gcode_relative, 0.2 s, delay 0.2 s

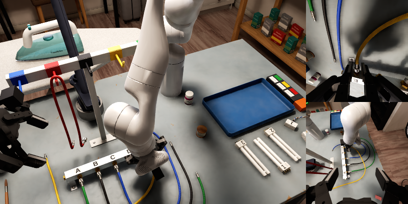R 338 -177 344, 20 63 -75, 95 -31 -1, 85. L 320 77 60, -23 27 -94, -10 -96 -25, 21. Camera 713 -136 779, -59 34 -73, 51 86 -1

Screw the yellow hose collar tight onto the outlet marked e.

T1 G91 G1 X0.0 Y0.0 Z0.0 A0.0 B0.0 C0.0 S85.4
T2 G91 G1 X0.0 Y-0.3 Z0.0
